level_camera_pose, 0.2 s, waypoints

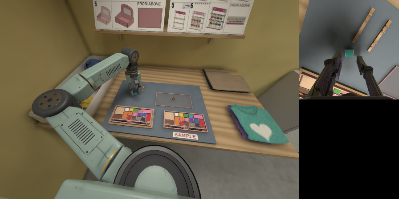R -99 484 493, 0 100 -1, 93 0 38, 38. Base. Camera 1344, 0 76 65, 100 0 0
R475621373500600499593500538038 B500500500

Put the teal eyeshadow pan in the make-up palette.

R475622373500600499593500538038
